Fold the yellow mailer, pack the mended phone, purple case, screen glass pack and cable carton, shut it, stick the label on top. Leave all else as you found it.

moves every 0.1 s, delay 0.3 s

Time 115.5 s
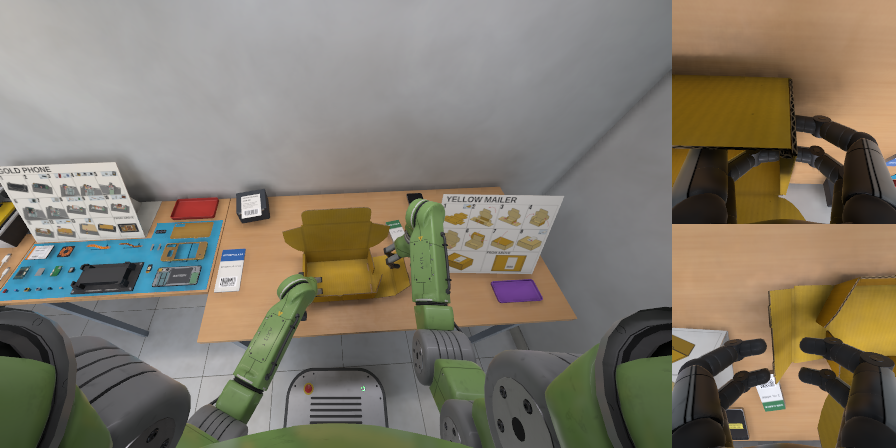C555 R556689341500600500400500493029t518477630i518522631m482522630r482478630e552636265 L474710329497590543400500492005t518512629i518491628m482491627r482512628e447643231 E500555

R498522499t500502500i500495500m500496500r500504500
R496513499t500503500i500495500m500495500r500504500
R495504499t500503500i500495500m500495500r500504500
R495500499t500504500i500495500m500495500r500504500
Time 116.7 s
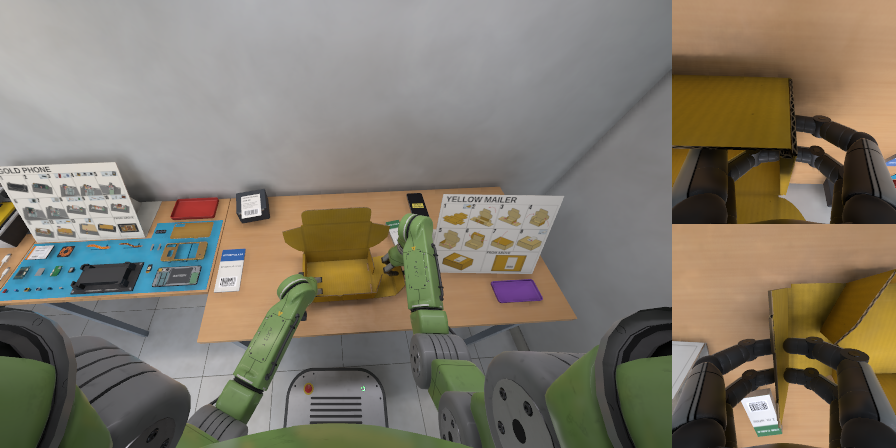C555 R553702341500600500400500493003t518487631i518506631m482506631r482485630e551639264 L474710329497590543400500492005t518512629i518491628m482491627r482512628e447643231 E500555

Rr500509495
Rt500506497
Rt500505497
hold
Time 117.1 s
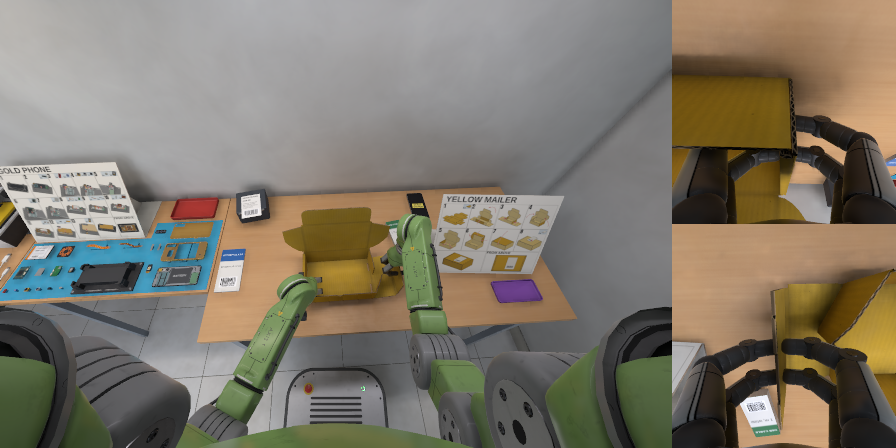C555 R553702341500600500400500493000t518490629i518505629m482505629r482490629e551639263 L474710329497590543400500492005t518512629i518491628m482491627r482512628e447643231 E500555

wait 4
R496494499
R491488499
R486483499
R482481498
R476480498
R471480498
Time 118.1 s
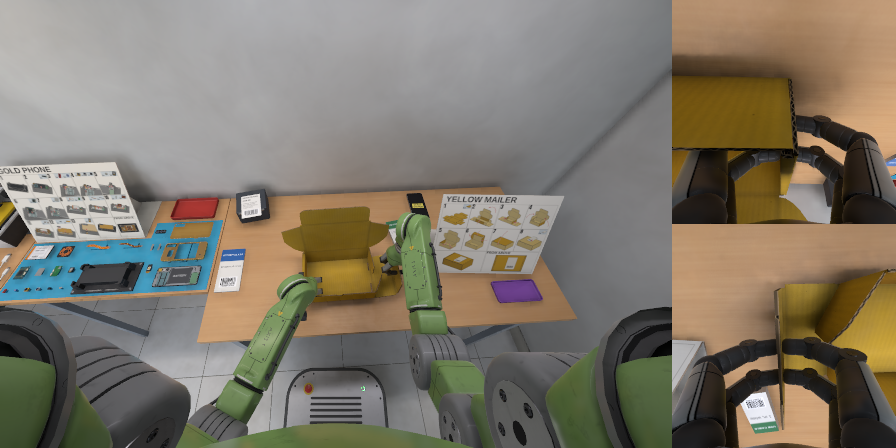C555 R551700340500600500400500493000t518490629i518505629m482505629r482490629e551639263 L474710329497590543400500492005t518512629i518491628m482491627r482513628e447643231 E500555

R466484497i500490493m500489492r500509496
R462488496i500488490m500487489 Lt500495497i500505498m500505497
R464494496
R467498497
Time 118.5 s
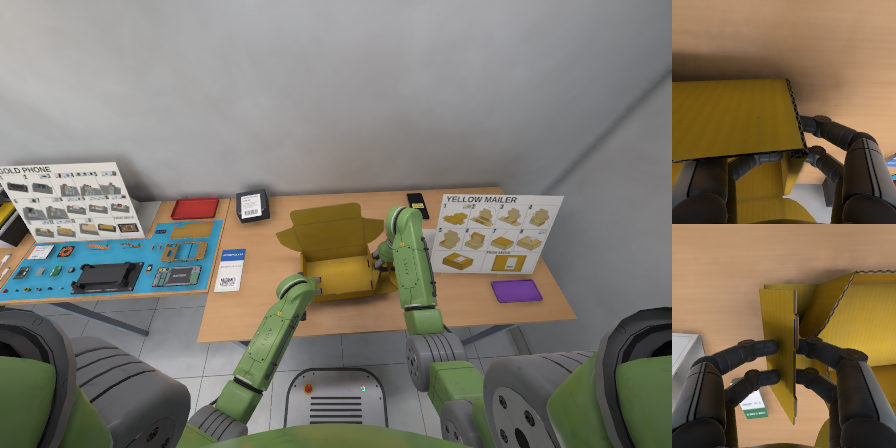C555 R543692340501600501400501493003t518488629i518507631m482507632r482488629e549638263 L474710329497590543400501492006t518513630i518491628m482493627r482515629e447643231 E500555

R473502497t500505499m500488491r500507499
R479504498
R488505498
R497502499
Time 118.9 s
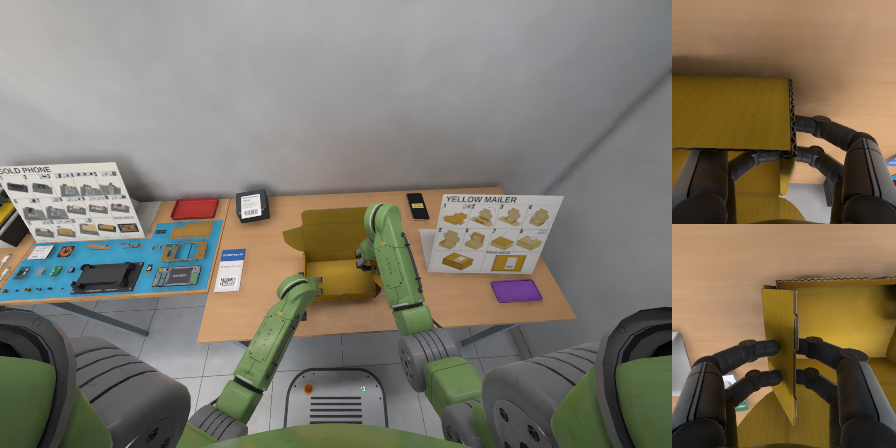C555 R529688339501600501400501493001t518490628i518507631m482507631r482490627e545637265 L474710329497590543400501492005t518512629i518491629m482491627r482512628e447643231 E500555

R514498500t500505500i500487489m500486488
R531496501
R541501501t500504500i500486488m500485487r500505500
R539507501t500503500i500490492m500489491r500504500
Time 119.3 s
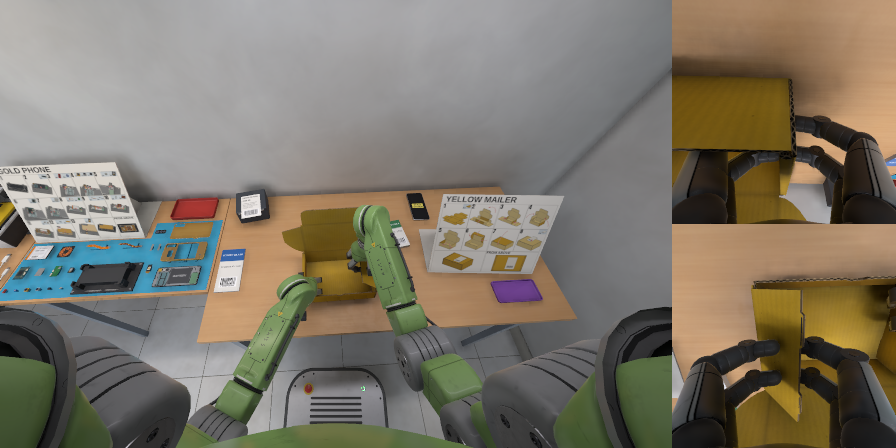C555 R524690339501600500400501493003t518489628i518508632m482508632r482489628e544637265 L474710329497590543400500492005t518512629i518491629m482491627r482512628e447643231 E500555

R527508500t500501500i500497499m500497499r500502500
R513506499t500499500i500502502m500502502r500500499
R506503499t500498499i500503502m500503502r500499499
R505502499t500498499i500504501m500504501r500498499 Lt500496499i500506497r500490495
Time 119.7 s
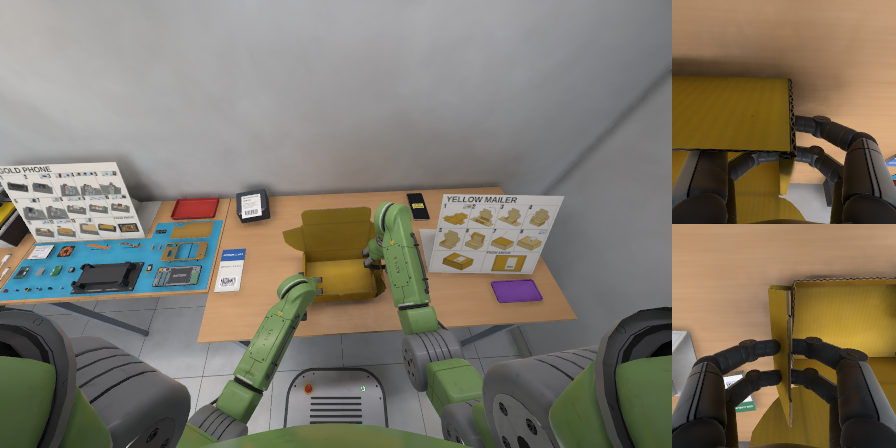C555 R538689340500600501400500493000t518490628i518506629m482506630r482490628e548637264 L474710329497590544400501492005t518512629i518491629m482491627r482512628e447643231 E500555

R505502500t500497500i500504500m500504500r500497500
R505502500t500494501i500508500m500508500r500494501
R505502500t500488503i500515500m500515500r500488502
R506499499t500498502i500505500m500505500r500497502
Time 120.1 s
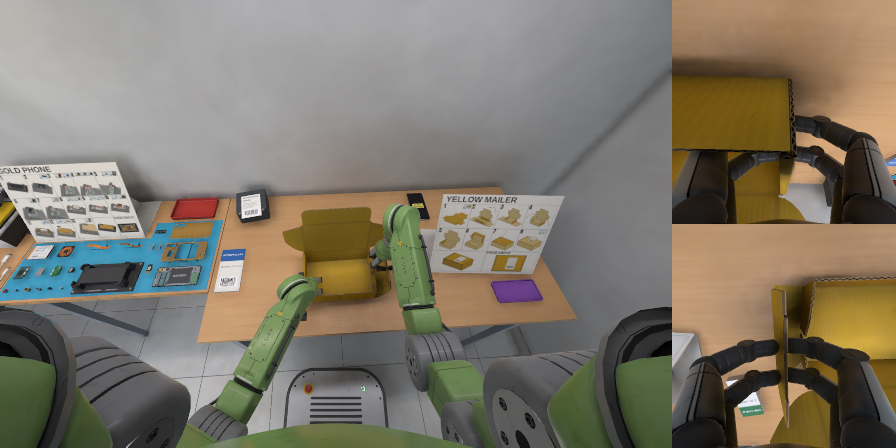C555 R542691340500600500400500493004t518488628i518508631m482508631r482488628e549637264 L474710329497590544400501492005t518512629i518491629m482491627r482512628e447643231 E500555

R510482500500500503500t500495502i500506500m500506500r500494502e503491502 Le500501500
R515466500499500506500t500492500i500508499m500508499r500491501
R523469500499500508500t500486502i500513500m500513500r500486504
R530485499499500508500t500491501i500511500m500511500r500490501
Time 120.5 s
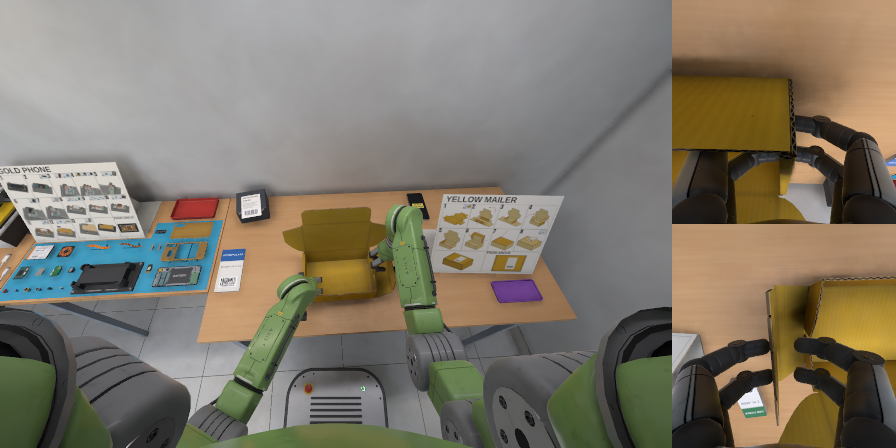C555 R544691340500600500400500493024t518479630i518519631m482519631r482480629e549638263 L474710329497590543400500492005t518512629i518491629m482491627r482512628e447643231 E500555

R536499499499500507500r500495500
R539508499499500506500r500499498
R541512499500500506500t500500499
R538512499500500506500
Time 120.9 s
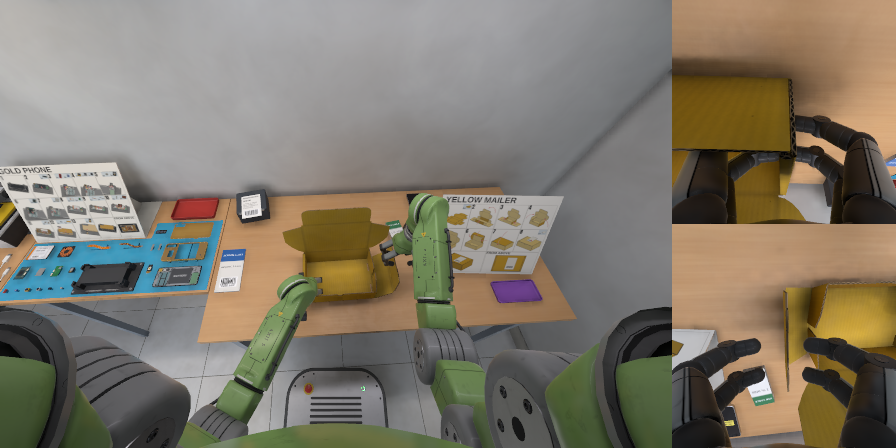C555 R552681340490599499401490493044t518468632i518529631m482529631r482469632e552634265 L474710329497590543400501492005t518512629i518491629m482491627r482512628e447644231 E500555

R524507499500500504500
R509502499
hold
hold
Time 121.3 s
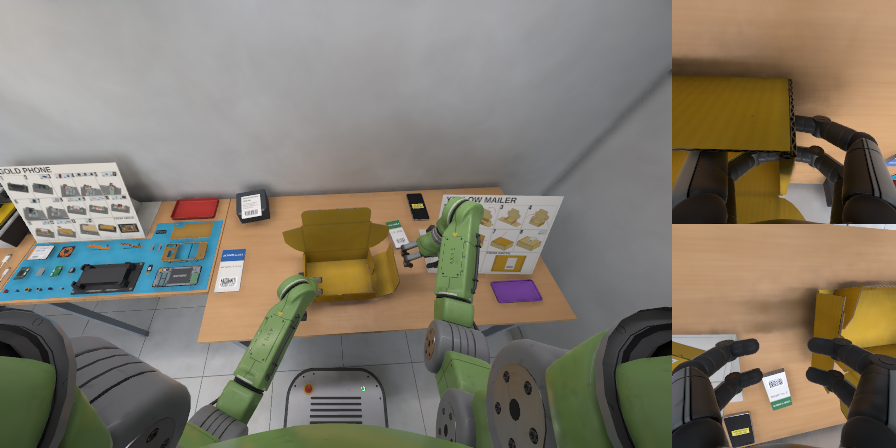C555 R568685340480598499402480493047t518468631i518531631m482532631r482468631e558633268 L474710329497590543400500492005t518512629i518491629m482491627r482512628e447644231 E500555

hold
hold
Li500507496m500507497
R499500499
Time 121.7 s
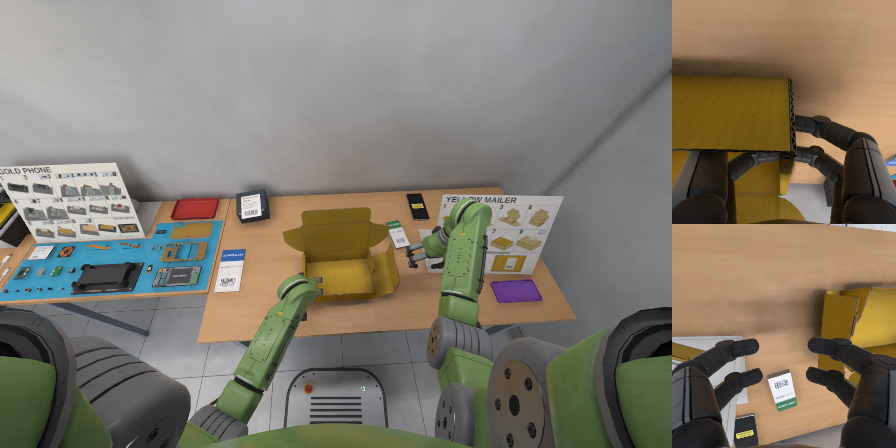C555 R570686340479598498402479493047t518468631i518531631m482532631r482468631e559633268 L474710329497590543400500492005t518512629i518491629m482491627r482512628e447644231 E500555

hold
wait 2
R501522500500500501500
R501544500500500502500
R500554499500500503500
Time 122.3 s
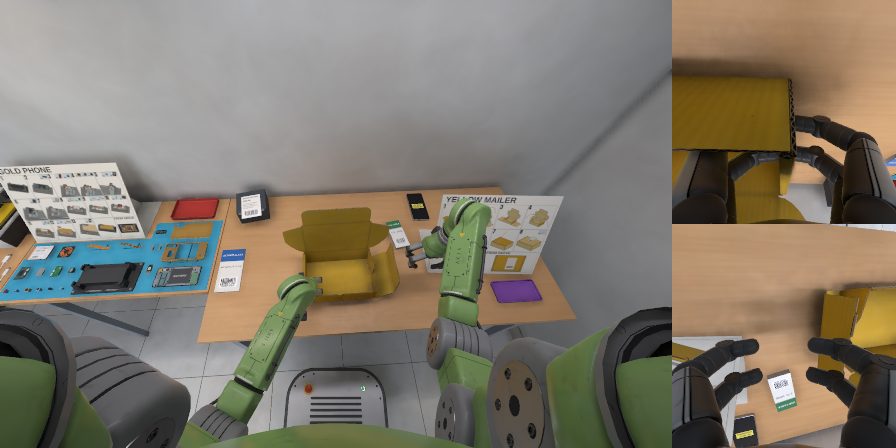C555 R570686340479598499402479493047t518468631i518531631m482532631r482468631e559633268 L474710329497590543400500492005t518512629i518491629m482491627r482512628e447644231 E500555

R497548499501499502500
R488534498501500502500
R477519497501500502500
R471504496500500503500
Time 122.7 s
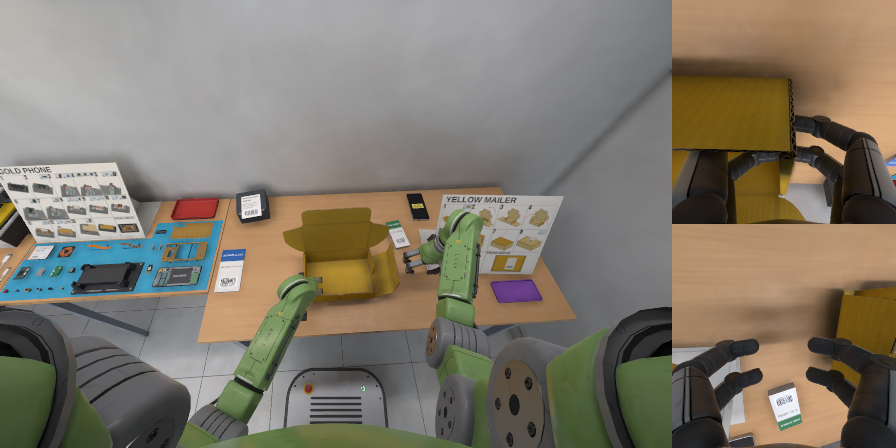C555 R570700340477597498403477493047t518468631i518532631m482532631r482468631e559637269 L474710329497590543400500492005t518512629i518491629m482491627r482512628e447644231 E500555

R468494496500500504500
R468483498
R468478497
R467476497500500501500
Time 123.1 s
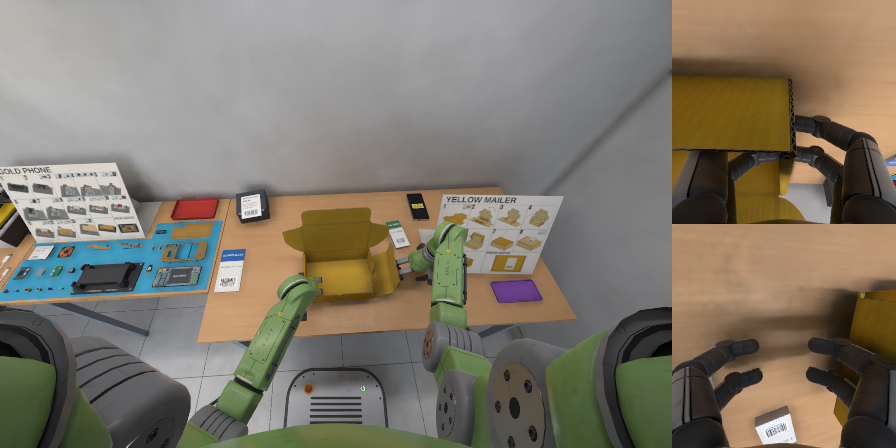C555 R562710339474596497404474492048t518468631i518532631m482532631r482468631e557639267 L474710329497590543400500492005t518512629i518491629m482491627r482512628e447644231 E500555

R466480496m500501499
R464487496 Li499507495m499506498
R464495495
R467504495503500501500
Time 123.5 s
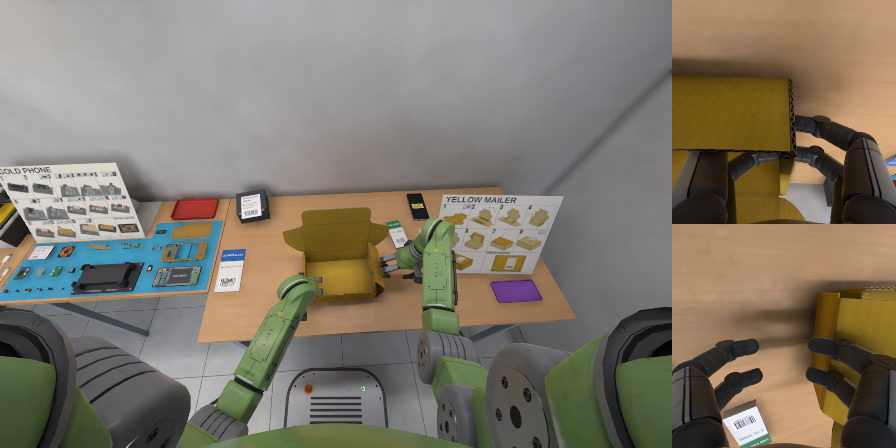C555 R549702338472596498404471492047t518468631i518531631m482531631r482468631e554639264 L474710329497590543400500492005t518512629i518491629m482491627r482512628e447644231 E500555

R471512493506500501500t500502499i500500501m500499500r500501500
R479513492509500500500t500502500i500498501m500497500r500504499
R487509494512500498500t500505499i500493499m500492499r500508498
R495508495514501494500t500502499i500495499m500495499r500505498
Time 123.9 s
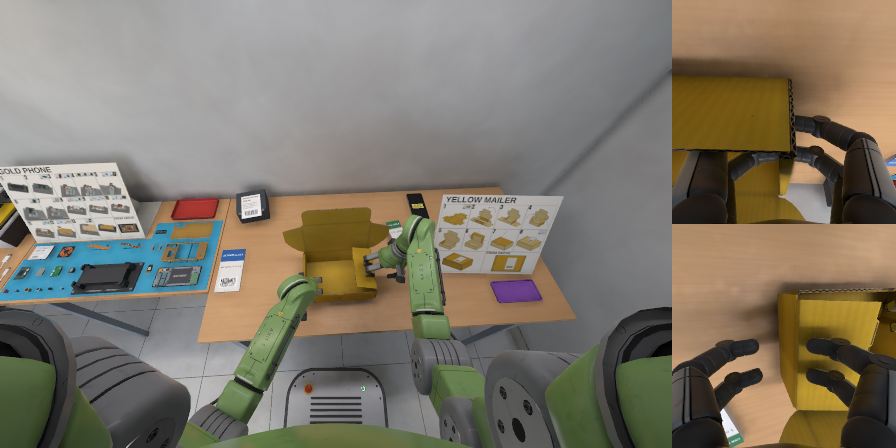C555 R535699337471596499405471492045t518468631i518529629m482531630r482468631e551640260 L474710329497590543400500492005t518512629i518491628m482491627r482512628e447644231 E500555

R500510495515502490500t500504499i500495500m500494499r500505499
R503511496516503488500i500496501r500504500
R504511497517504487500t500503500m500497500
R505509498516504489500t500503500i500496500m500497500r500504500
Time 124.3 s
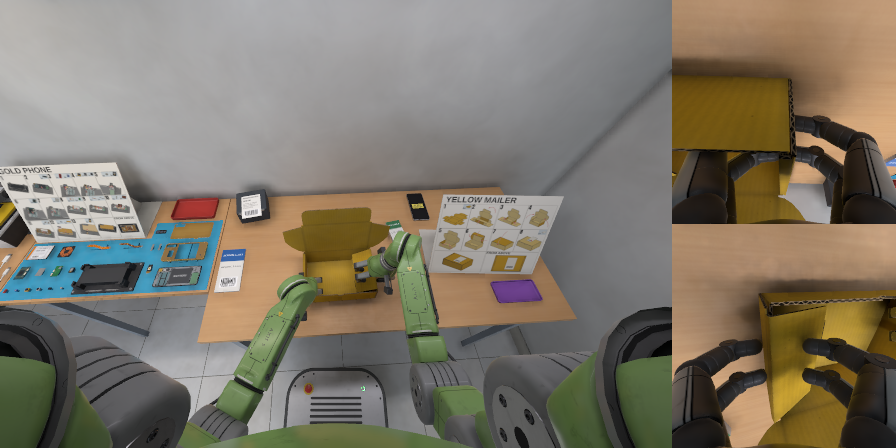C555 R529703335475596513404476488037t518472630i518525628m482526629r482474629e550642250 L474710329497590544400501492005t518512629i518491628m482490628r482512628e447644231 E500555

R505508499514504491500t500503500i500496500m500497500r500504500
R506505500510503495500t500503500i500496500m500497500
R507503500506501498500t500503500i500495500m500497500r500503500
R507502500m500497500r500503500
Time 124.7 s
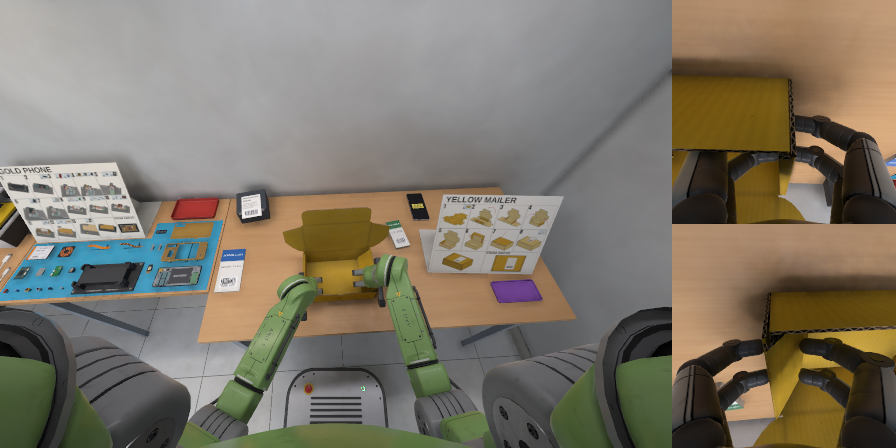C555 R530706334491593535401495490031t518475630i518523629m482523629r482477629e552644238 L474710329497590544400501492005t518512629i518491628m482490628r482512628e447644231 E500555

R507502500t500502500i500494499
Rt500502499i500493498m500498499r500502499
Rt500502499i500491497m500497499r500502499
Rt500502499i500490496m500497499r500503499
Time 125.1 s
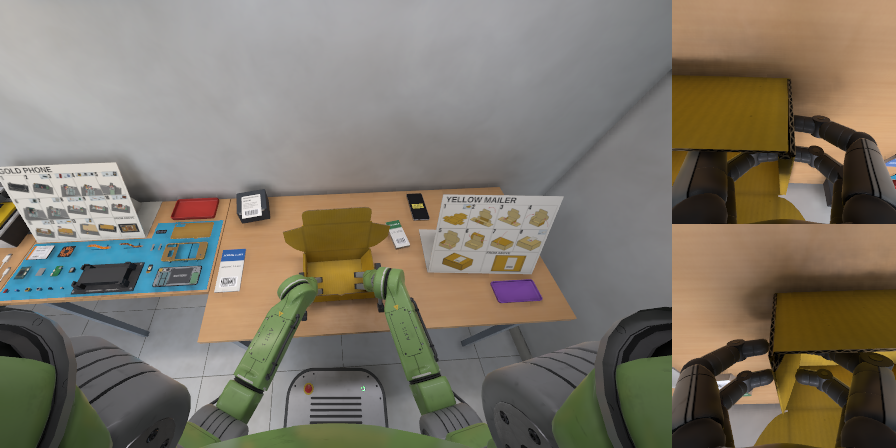C555 R532707335496590544400499492028t518479630i518523630m482519629r482481629e553644233 L475710329497590544400501492005t518511629i518490628m482490628r482512628e447644231 E500555

Rt500502499i500489496m500497499r500503499
Rm500496499r500503499 Li499509495m499507497
Rt500505499i500486495m500493498r500506498 Li499509495m499508497r499491495
Rt500505499i500485494m500492498r500506498 Li499509495m499508497r499491495
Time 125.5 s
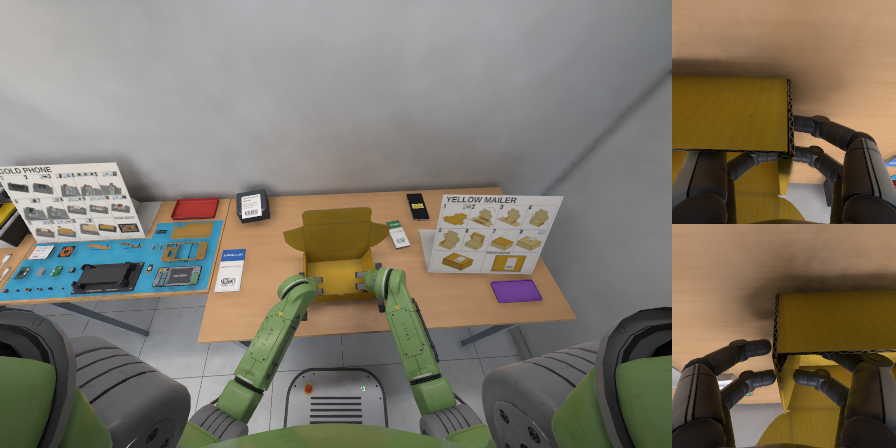C555 R533707335496590544400499492026t518481629i518523631m482517628r482484628e553644233 L475710329497590544400501492005t518511629i518490628m482490628r482511628e447644231 E500555

Rt500505499i500485494m500492497r500506498 Lm499508497r499491495
Ri500485493m500492496r500507497 Lm499508497r499491495
Rt500503499m500491496r500508497 Lt500498499m499508497
Rt500503498i500484492m500491495r500508496 Lm499508497
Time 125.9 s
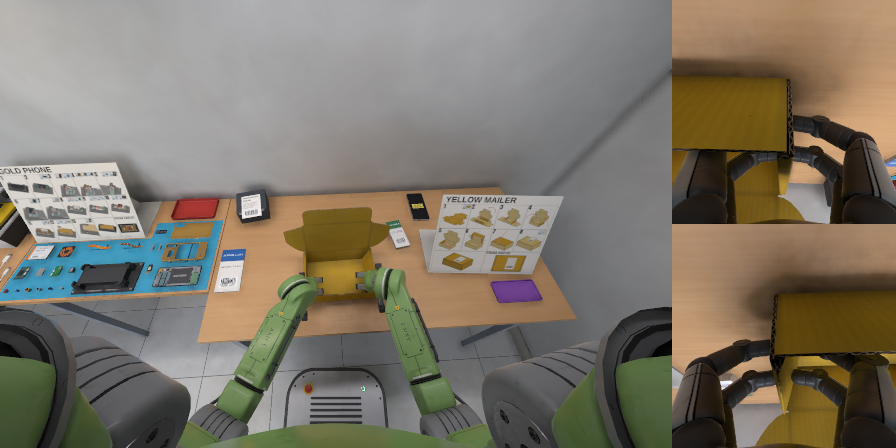C555 R533707335496590544400499492018t518485628i518520631m482515628r482487627e553644233 L475710329497590544400501492005t518511629i518490628m482490628r482511628e447644231 E500555

R502501500t500504498i500484491m500490494r500509496 Lm499508497
Ri500483491m500489494 Lm499508497
Rt500504498i500483490m500488494r500510495 Lm499508497
Rt500505497i500482489m500488493r500511494 Lm499508497
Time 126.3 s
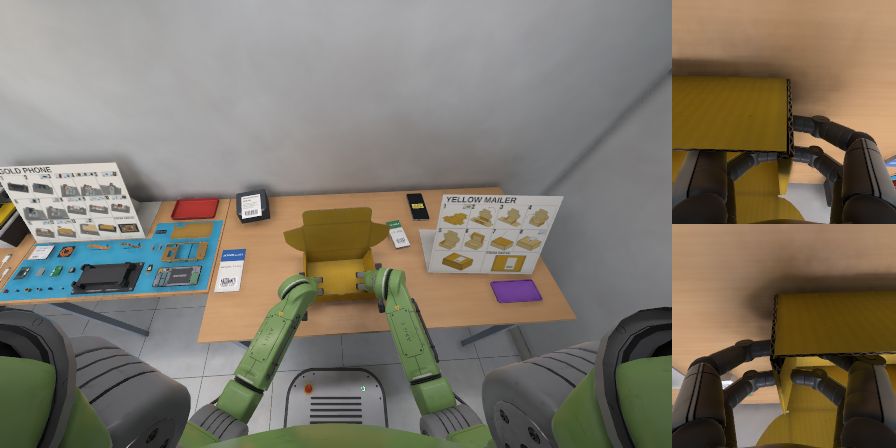C555 R533707335496590544400499492016t518486628i518519631m482514628r482487627e553644233 L475710329497590544400501492005t518511629i518490628m482490628r482511628e447644231 E500555

Ri500482489m500487492r500512494 Lm499508497
Rt500506497i500481489 Lm499508497
Ri500481488m500486491r500513493 Lm499508497
Ri500480488m500485491r500514493 Lm499508497
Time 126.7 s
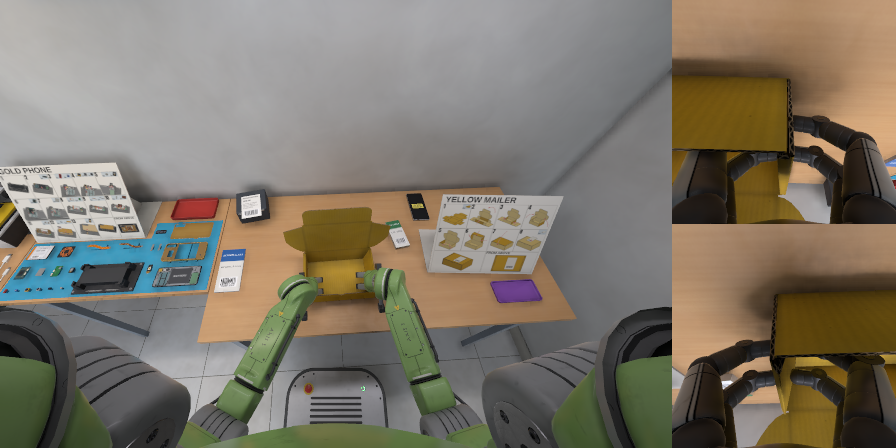C555 R532708335496590544400499492015t518487628i518518631m482514628r482487627e553644233 L475710329497590544400501492005t518511629i518490628m482490628r482511628e447644231 E500555

Rt500507496i500480487m500485490r500515492 Lm499508497
Ri500479487m500484490 Lm499508497r499491496
Rt500508496i500479486m500483489r500516491 Lm499508497r499491496
Ri500478485 Lm499508497r499491496
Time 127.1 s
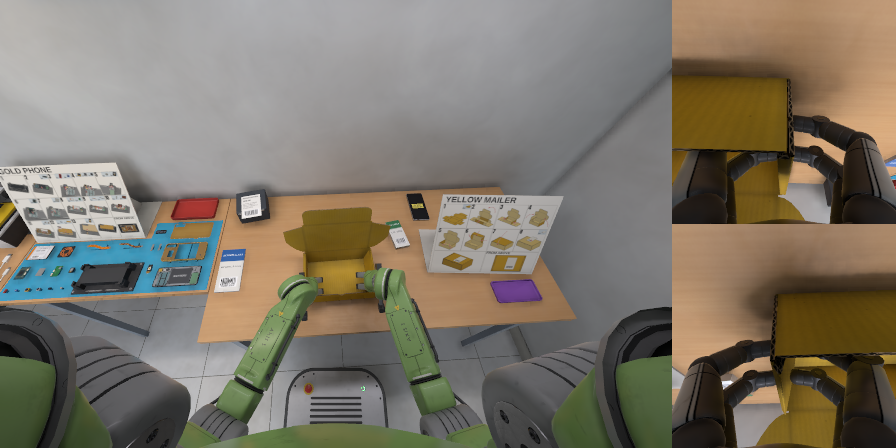C555 R532708335496590544400499492014t518487627i518517631m482513628r482487627e553644233 L475710329497590544400501492005t518511629i518490628m482490628r482511628e447644231 E500555

Rt501509495m500482488r500517490 Lm499508497
R501500499i500478484m500481487 Lm499508497
Ri500477484r500518489 Lm499508497
Rt500510494m500480486r500519489 L500500500500500500500m499508497
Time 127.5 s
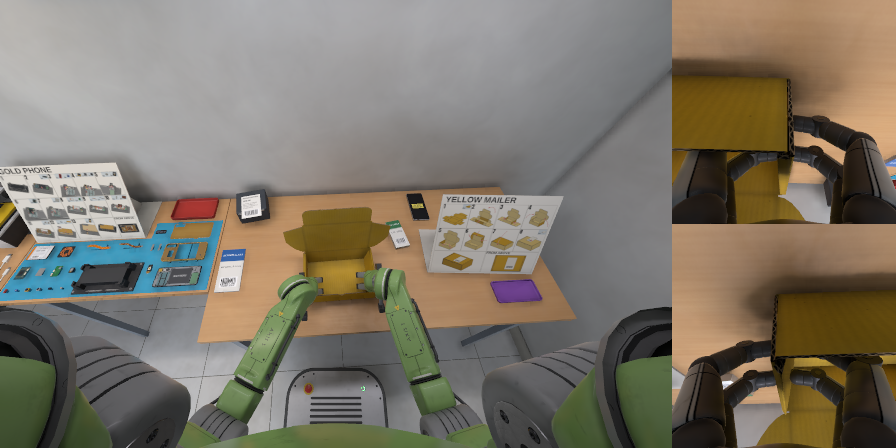C555 R533708335496590544400499492013t518487627i518516630m482513628r482487627e553644233 L475710329497590544400501492005t518511629i518490628m482490628r482511628e447644231 E500555

R501500500i500477483 Li499509494m499508496r499491495
Li499509494m499508496r499491495
Li499508495r499491495
Lm499508496r499491495
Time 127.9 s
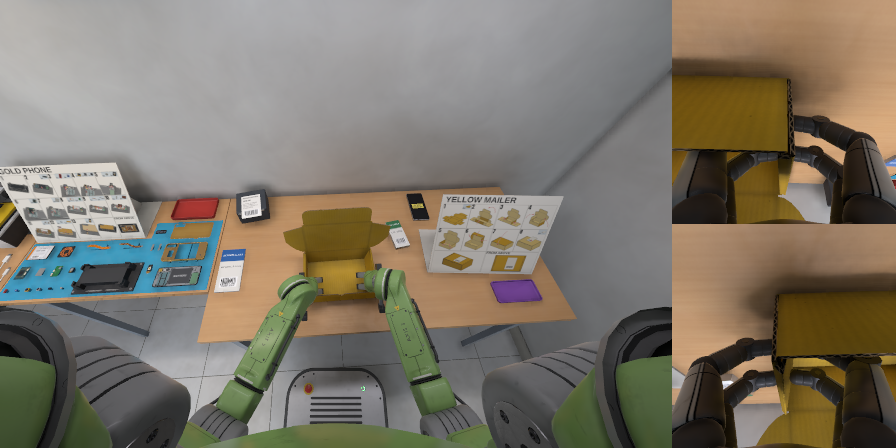C555 R533708335496590544400500492012t519487627i518516630m482513628r482487627e553644233 L475710329497590544400501492005t518511629i518490628m482490628r482511628e447644231 E500555

L500499499500500500500m499508496r499491495
Lm499508496r499491495
Li499508495m499508496r499491495
Li499508495m499508496r499491495
Li499507496m499506497r499492496
Lt500499500i500503499m500503499r500497499
Lt500501500i500499500m500499500r500501500
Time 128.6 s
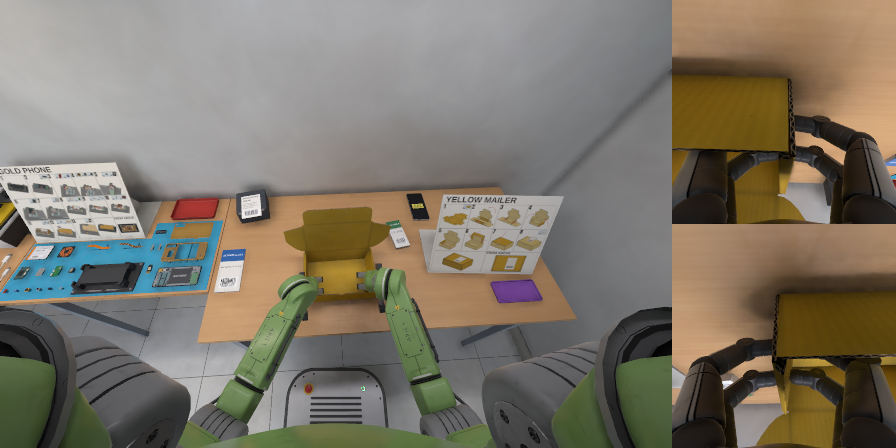C555 R533708335496590544400500492011t519488627i518515630m482513628r482488627e553644233 L475710329497590544400501492006t518512629i518490629m482490628r482512629e447644231 E500555

L500500500
Lt500502500i500498500m500498500r500502500
Lt500503500i500498500m500498500r500502500
Lt500506500i500494500m500494500r500506500
Lt500507501i500491501m500491501r500507501
Lm500492502
hold
Rm500480485 Li500498501r500502501
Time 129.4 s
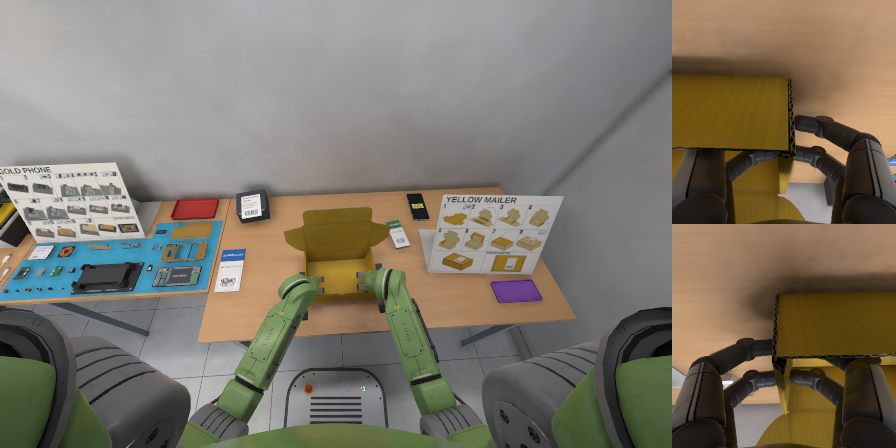C555 R533708335496590544400500492011t519488627i518515630m482513628r482488627e553644232 L475710329497590544400501492013t518516629i518487629m482487629r482515629e447644231 E500555

hold
hold
hold
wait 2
L500498499
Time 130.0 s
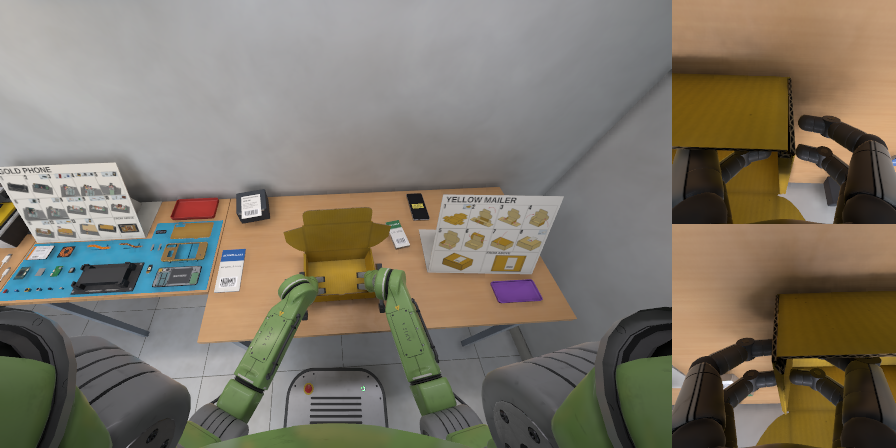C555 R533708335496590544400500492011t519488627i518515630m482513628r482488627e553644232 L475710329497590544400501492026t518521630i518479631m482479630r482521630e447644231 E500555

L499488499495501501500
L498476500490501500500
L501467504488500500500
L505465507487500499500t500497500i500502500m500502500r500498500
L517471513487503497500t500494500i500505500m500505500r500495500
L530481518486507495500
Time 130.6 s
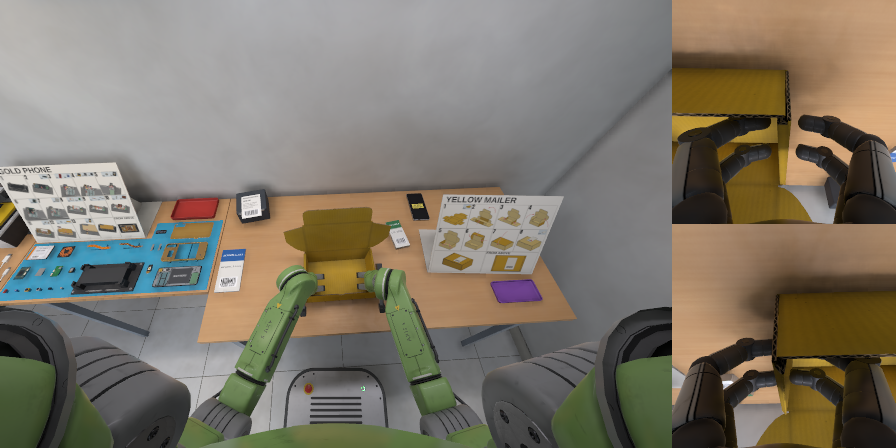C555 R533708335496590544400500492011t519488627i518515630m482512628r482488627e553644233 L475704329498593536400500493026t518521630i518479631m482479630r482521630e448644234 E500555

L541488523486510494500i500505500m500505500r500495500
L547492524487512493500t500498500i500505500m500505500r500495500
Rt499509495i501478484m501480484r501518490 L550495522489512492500t500498500i500505500m500505500r500495500
L551498517493511493500t500497500i500505500m500505500r500495500
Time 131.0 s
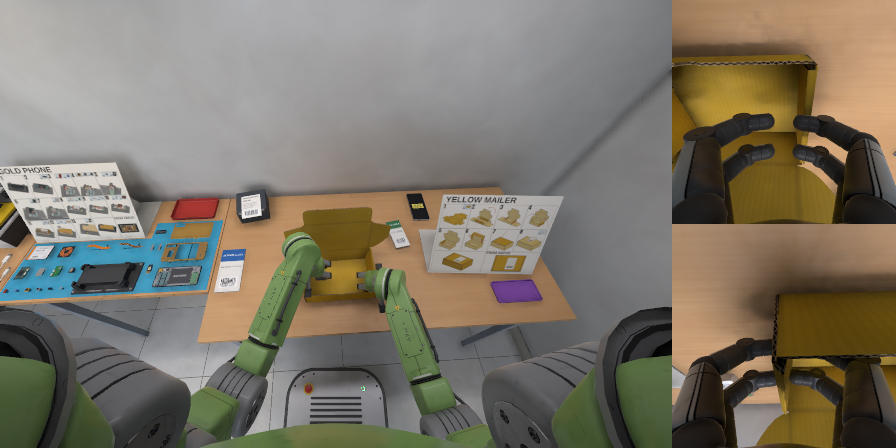C555 R533708335496590544400500492011t519488627i518515630m482512628r482488627e553644233 L484694335504598519400504499017t518516630i518483631m482483630r482517630e454642248 E500555

L552500512497511493500t500497500i500505500m500505500r500495500
L553502508499511494500t500496500i500505500m500505500r500495500
L552504507500511494500t500496500i500505500m500505500r500495500
L549506506501510494500t500496500i500505500m500505500r500495500
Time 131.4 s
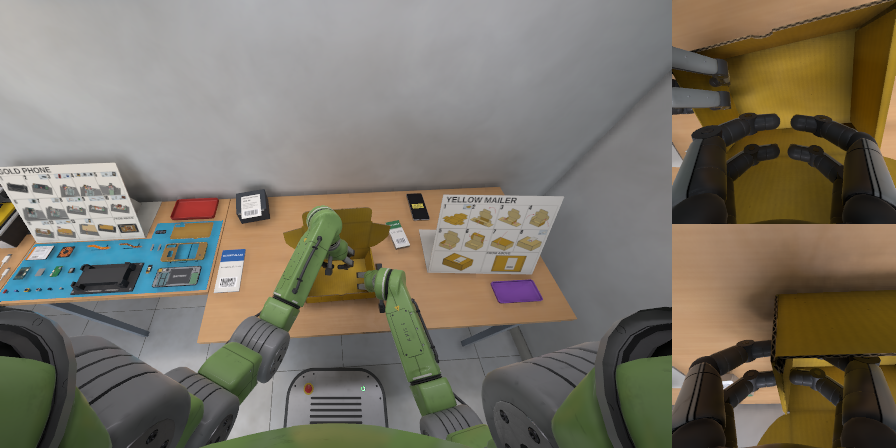C555 R533708334496590544400500492011t518488627i518514630m482512628r482488627e553644232 L504693343515599504402514514008t518513630i518489631m482489631r482511631e463637268 E500555

L536511504501507495500t500496500
L521514502501504497500t500496500
L508511500t500500499i500502499m500502499r500498499
Lt500498498i500505497m500505497r500495497
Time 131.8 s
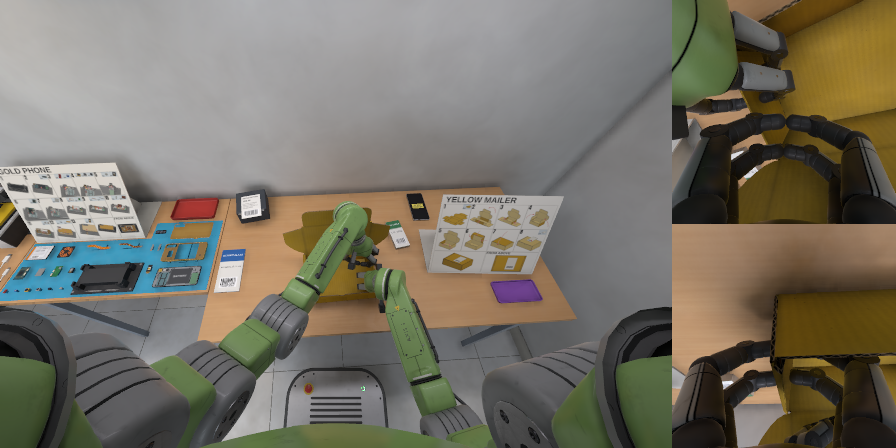C555 R533708334496590544400500492011t518488627i518514630m482513628r482488627e553644232 L525695346522597501406521528000t518509631i518494631m482493631r482507631e472632278 E500555

hold
Lm500505498
L499501499i500504498
hold
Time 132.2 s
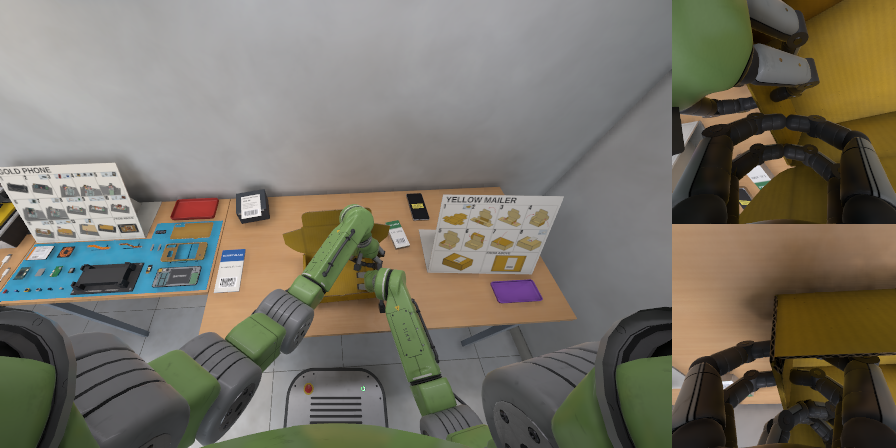C555 R533708334496590544400500492010t518488627i518514630m482512628r482488627e553644232 L529698346524597501407522530000t518508630i518495631m482494631r482506631e474631280 E500555

L499502499
L499506498m500504498
L499509497r500496498
L499512496t500498499m500503499
L499515496i500503498
Ri501480485m501480483r501518490 L499517495499499501500
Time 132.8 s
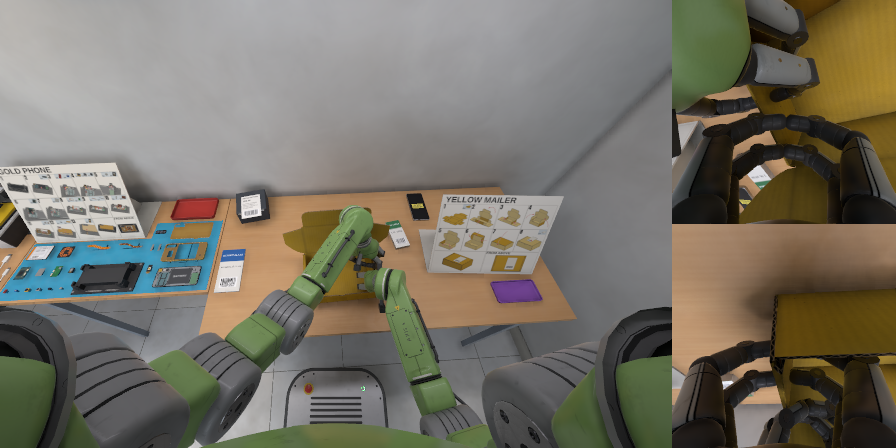C555 R533708335496590544400500492010t518488627i518514630m482512628r482488627e553644232 L529699347524597501407523530000t518508630i518495631m482495630r482506631e474632280 E500555

Ri501482487m501481484r501518490 L498520494t500499499
L498523493r500496498
Ri501485489 L498525493i500502500
Lm500502503
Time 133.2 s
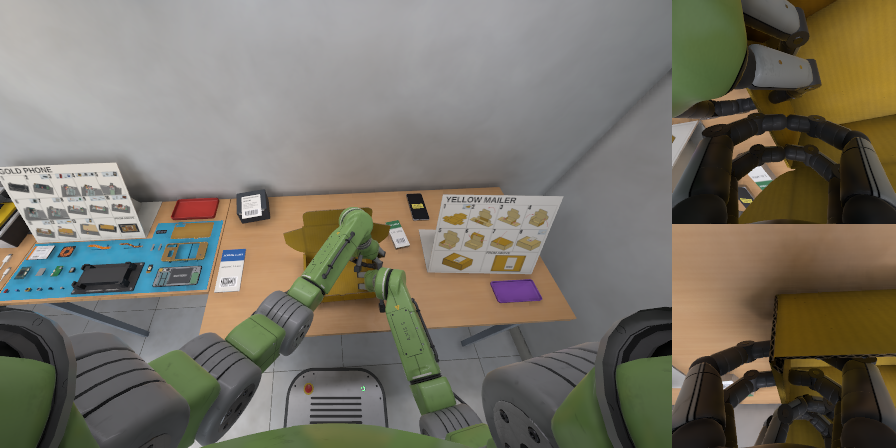C555 R533708335497590544400500492008t518488627i518511629m482511628r482488627e553644233 L530700347526597503408524530000t518508630i518496630m482495627r482507630e474632280 E500555

Li500501501
Lt500499500
hold
Lr500495499
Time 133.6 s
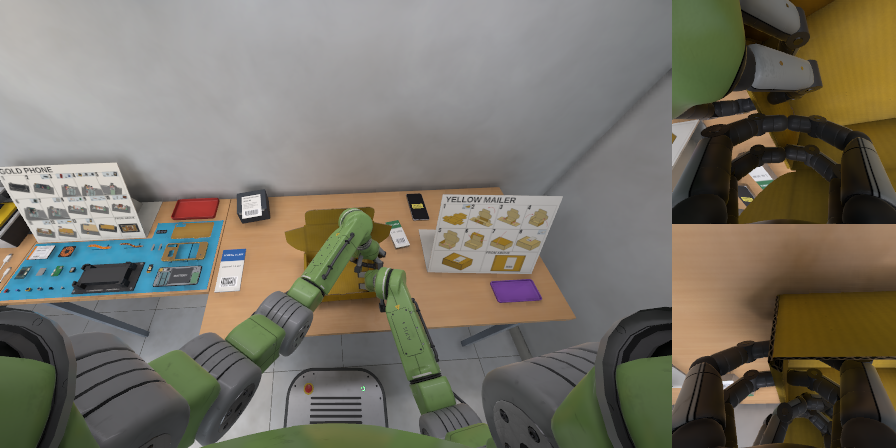C555 R534708336497590544400500492005t518488628i518509628m482509627r482488627e553644234 L530700348527596503408525530000t518509630i518497628m482495625r482508630e474632281 E500555

Lm500503504
R498500499t501506496i501491493m501487488r501514492 Li500500502
R498503499t501504498i501495496m501490491r501511495 Lt500499500i500500501r500494498
R498505499t500502499i501497498m501492493r501509497
R498507499i501499498m501494494r501507497
R498508499t500501500i501500499m501495495r501506498 Lm500503504
Ri501501499m501496495r501505498 Lt501500500r500493498
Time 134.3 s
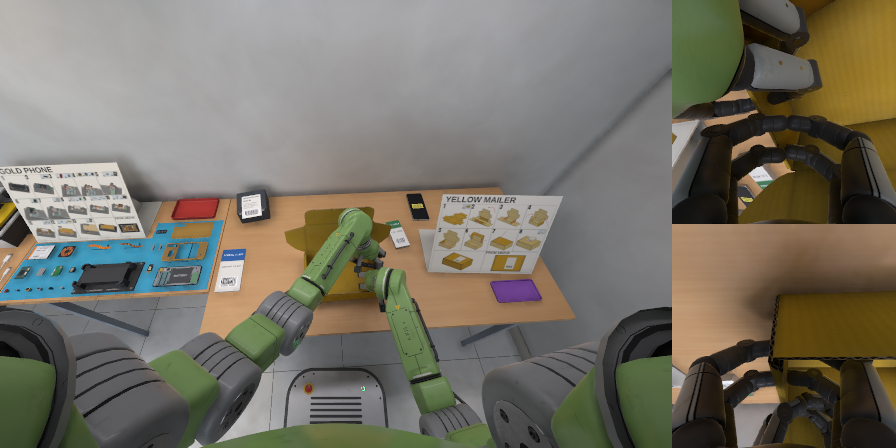C555 R534708336497590544400500492005t519488627i518509628m482509627r482488627e553644234 L530700348527596503408525530000t518509630i518496627m482495625r482508631e474632281 E500555

Rt500500501i501501500m501496496 Li500499502m500503504
Ri501501501m501497498
Ri500497498m501498499 Lt500499500
Rr501504499
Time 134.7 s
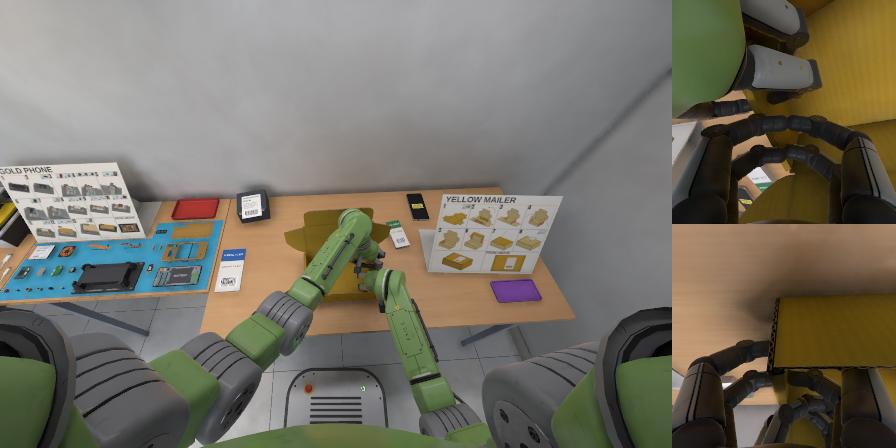C555 R533709336497590544400500492007t518487627i518510628m482510626r482488627e553644234 L530701348526596503408524530000t518509630i518497627m482496625r482508631e474632281 E500555

R499503500m501499499
R500501501i500499499
Rt500501499m501499500
R500501501500500500500t500506499i500494498m501494499r501509498
hold
R500501501
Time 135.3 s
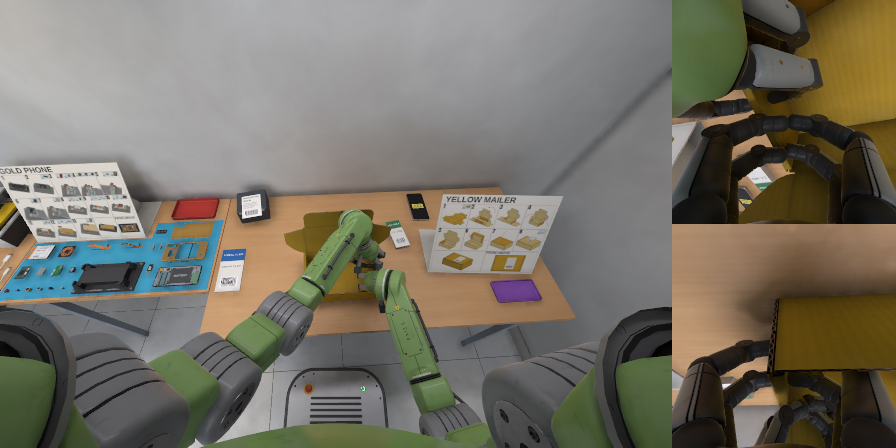C555 R534709336497590544400500492007t518487628i518510627m482510625r482488627e553644234 L530701348526596503408524530000t519510630i518497627m482496625r482508632e474632281 E500555

Rt500504498i500493497
hold
Rr501509496
Rt500503498i500495497m500495498r500507497
Rt500501499i500498499m500498499r500502499
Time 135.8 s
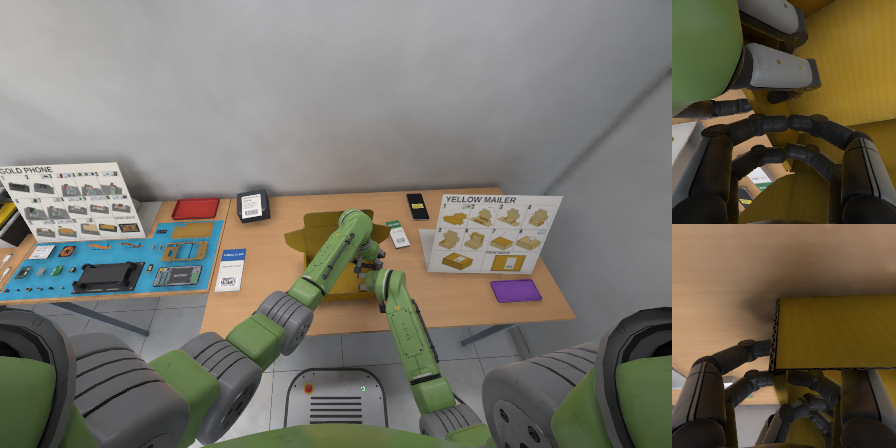C555 R534709336497590544400500492005t518488629i518509629m482510627r482488628e553644234 L530701348526596503408524530000t519510630i518497627m482496625r482508632e475632281 E500555

Rt500499500i500501500m500501500r500499500
Rt500499500
Rt500498500i500502500m500502500r500498500
Rt500498500i500503500m500503500r500498500
Rt500494501i500508501m500506501r500494501
Rt500493501i500508501m500507502r500491502
Ri500507502m500507503r500493502
Ri500504501r500497501
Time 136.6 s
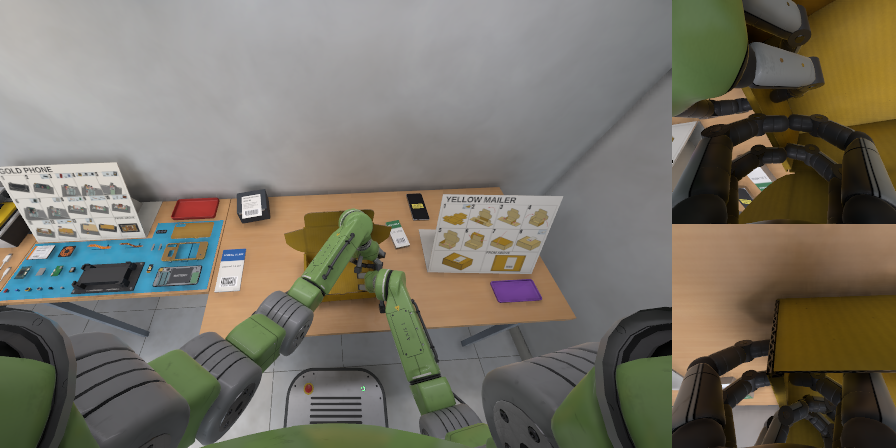C555 R534709335497590544400500492011t518485629i518512629m482513627r482486628e553644234 L530701348526596503408524530000t519510630i518497627m482496625r482508632e475632281 E500555

Rr500500501
hold
Ri500501500
hold
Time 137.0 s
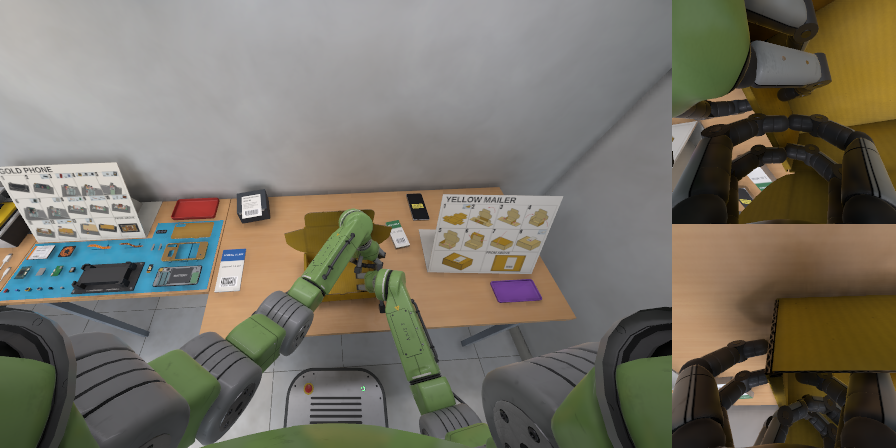C555 R534709335497590544400500492026t518479630i518520630m482520630r482479630e553644234 L530701348526596503408524530000t519510630i518497627m482496625r482508632e475632281 E500555

R501497501499500500500 L496516494
R501480497495500500500 L494500495
R502461494491499499500t500498500i500503500m500504500r500497500 L491482496498499503500t500500501m500502505r500493497
R508454494488499499500t500492501i500508500m500509500r500491500 L481471494499494504500t500508507i500489508m500493509r500504504
R517457496487499499500t500488503i500514504m500514504r500486504 L470470490500489505500t500528515i500467516m500473515r500525512
R529466499486500499500t500486509i500517512m500514511r500483512 L457481483500486506500t500542515i500456515m500454515r500545514
